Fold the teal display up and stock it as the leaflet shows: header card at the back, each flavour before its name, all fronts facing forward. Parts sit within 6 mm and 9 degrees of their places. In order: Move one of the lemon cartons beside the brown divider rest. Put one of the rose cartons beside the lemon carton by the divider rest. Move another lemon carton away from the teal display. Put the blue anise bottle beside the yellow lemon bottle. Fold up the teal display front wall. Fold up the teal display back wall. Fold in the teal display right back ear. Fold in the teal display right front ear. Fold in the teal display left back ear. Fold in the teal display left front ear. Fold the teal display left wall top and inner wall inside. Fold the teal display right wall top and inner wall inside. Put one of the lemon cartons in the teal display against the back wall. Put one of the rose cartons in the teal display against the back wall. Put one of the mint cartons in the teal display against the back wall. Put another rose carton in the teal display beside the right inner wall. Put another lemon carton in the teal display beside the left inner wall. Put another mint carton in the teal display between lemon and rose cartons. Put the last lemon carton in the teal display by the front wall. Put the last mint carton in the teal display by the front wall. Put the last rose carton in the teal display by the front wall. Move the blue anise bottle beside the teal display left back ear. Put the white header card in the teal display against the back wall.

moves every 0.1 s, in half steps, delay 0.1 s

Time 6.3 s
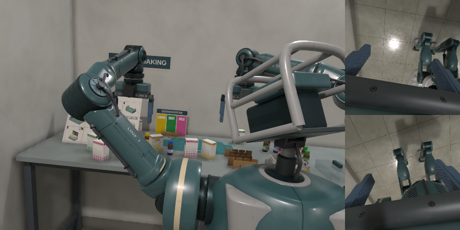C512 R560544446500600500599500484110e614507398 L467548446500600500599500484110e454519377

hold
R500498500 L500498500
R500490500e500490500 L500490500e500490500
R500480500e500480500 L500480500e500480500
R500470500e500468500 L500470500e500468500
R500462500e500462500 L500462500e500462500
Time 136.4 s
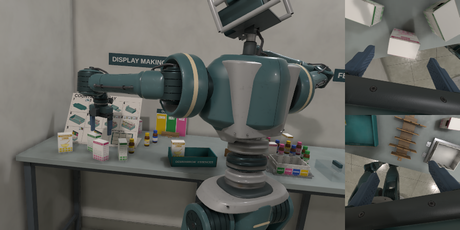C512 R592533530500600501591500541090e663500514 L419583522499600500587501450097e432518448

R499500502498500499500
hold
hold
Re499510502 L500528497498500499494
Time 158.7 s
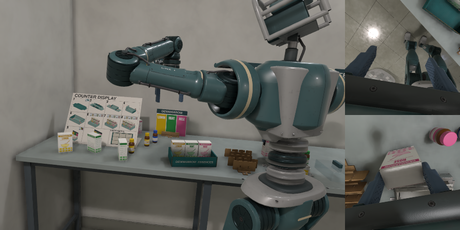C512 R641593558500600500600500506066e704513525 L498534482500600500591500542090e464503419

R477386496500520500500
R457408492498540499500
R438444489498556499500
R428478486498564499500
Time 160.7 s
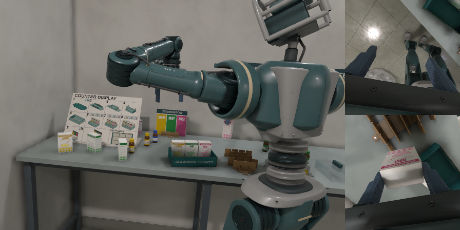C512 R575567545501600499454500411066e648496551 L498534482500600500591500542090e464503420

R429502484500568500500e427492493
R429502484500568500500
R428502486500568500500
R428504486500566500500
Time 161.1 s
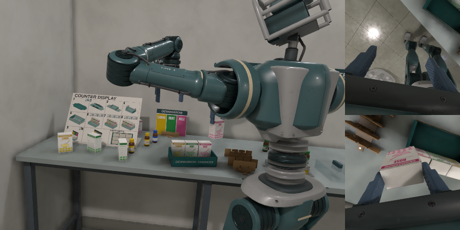C512 R561567542501600500421500439066e632494549 L498534482500600500591500542090e464503419

R438516486500558500500
R454524489500546500500
R474518494502526501500
R491508498
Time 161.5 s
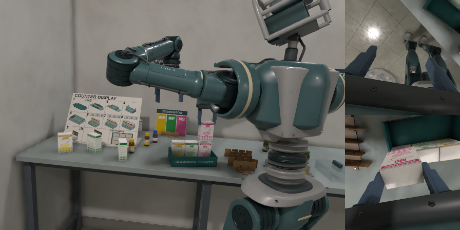C512 R546570539501600499402501483066e618495546 L498534482500600500591500542090e464503419

hold
hold
R509502487
R516504475
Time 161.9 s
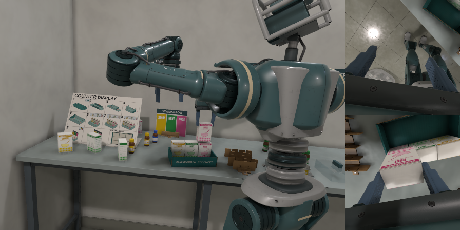C512 R545571538500600500401500486066e617496546 L498534482500600500591500542090e464503419

R522504469
R520506470
R511522481
R501538493
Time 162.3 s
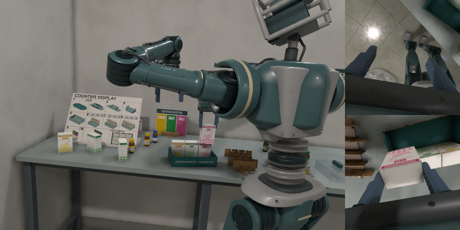C512 R549572532500600500401500486066e619495547 L498534482500600500591500542090e464503419

R496550499
R495554503
R497554503
R502554501
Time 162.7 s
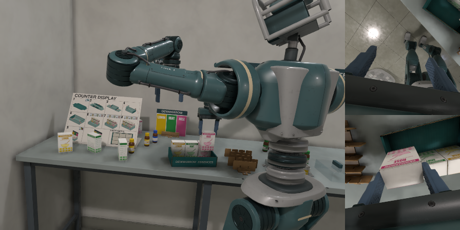C512 R549582532500600500401500486066e617500547 L498534482500600500591500542090e464503419

R504554501e490524499
R504550501
R504542501
R502530501
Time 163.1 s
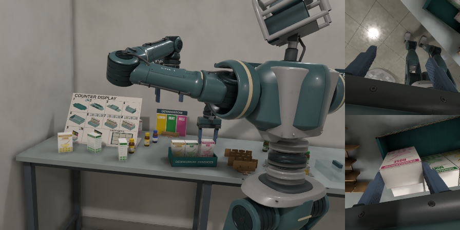C512 R549593532500600500401500486066e615505547 L498534482500600500591500542090e464503419

R500516500
R500506500500500500512
hold
R500498500
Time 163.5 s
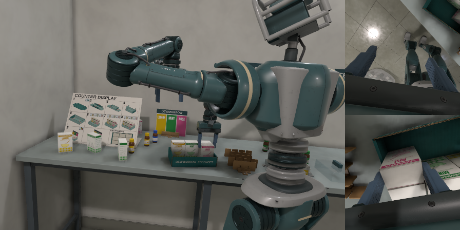C512 R549597532500600500401500486071e615508547 L498534482500600500591500542090e464503419

hold
hold
hold
R502464501
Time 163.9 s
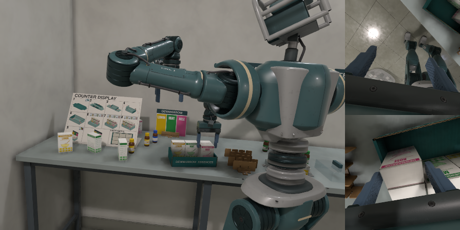C512 R549597532500600500401500486078e615508547 L498534482500600500591500542090e464503419

R506430505500498500519
R537424521500488500500
R574444540500478500500
R601470555499470502500
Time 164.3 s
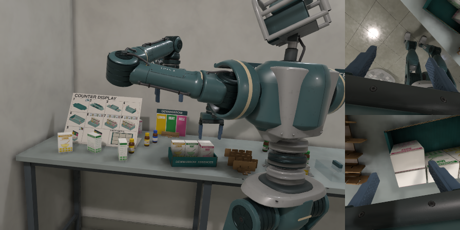C512 R555585535500600501402500481095e620501548 L498534482500600500591500542090e464503419

R612492559498466499500
R617502560498464499500e617494508
R614502561500464500500
R614502561500462500500
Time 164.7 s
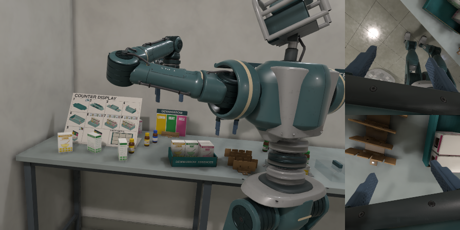C512 R578583548499600500410499457097e644498552 L498534482500600500591500542090e464503419

R614502561501462498500
R613502562501464498500
R614502561500464500500e598508468
R614502561500464500500
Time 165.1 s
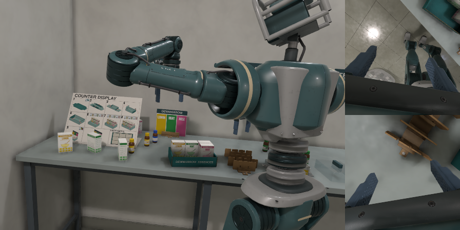C512 R602583560500600500424500435097e668500548 L498534482500600500591500542090e464503419

R614502561500464500500
R614504561501464498500e580532458
R615502562501462498500
R615502562501462498500
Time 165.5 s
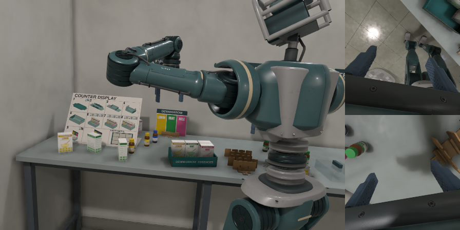C512 R623583571499600500441499419097e687504540 L498534482500600500591500542090e464503419

R614502561500462500500
R612502559500464500500
R614502561501464498500
R615502562501462498500
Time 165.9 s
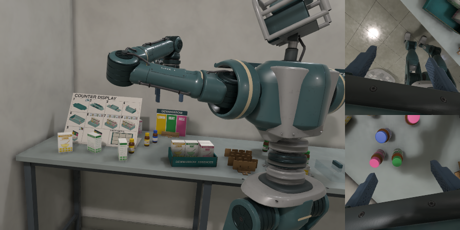C512 R650584586499600499467499406097e698508532 L498534482500600500591500542090e464503419

R615502562501462498500e507500492
R614502561501462498500
R610500560501464498500
R599500553498468499500
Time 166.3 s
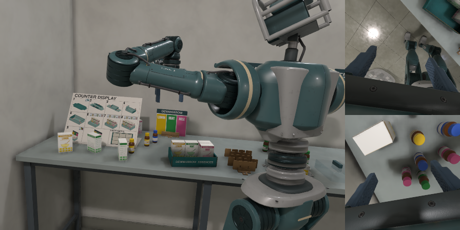C512 R672584597499600500490500400097e700509530 L498534482500600500591500542090e464503419

R580500545500474500500
R546500526501484498500
hold
R499500502501498498500
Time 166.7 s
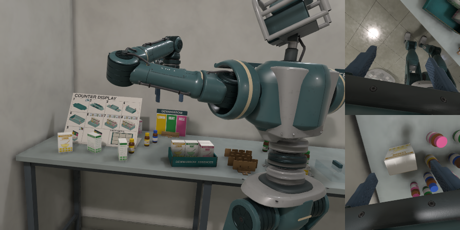C512 R689584606500600499509499400097e696511533 L498534482500600500591500542090e464503419

hold
R499504502500500500494
R496528502
R493552502502500501493
